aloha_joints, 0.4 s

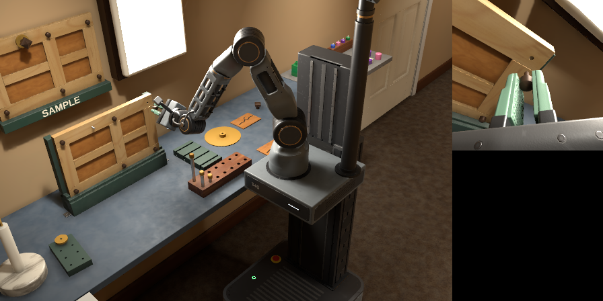R joints 49 18 133 -134 65 114, 276 -435 1110, 0 -100 -6, -71 -4 70, 14. Torso joints 542. Base. Camera 1170 875 1964, -57 -61 -56, -71 70 -5
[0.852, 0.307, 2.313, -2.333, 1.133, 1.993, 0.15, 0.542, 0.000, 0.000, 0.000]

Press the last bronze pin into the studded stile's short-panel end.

[0.901, 0.366, 2.282, -2.413, 1.195, 2.038, 0.00, 0.542, 0.000, 0.000, 0.000]
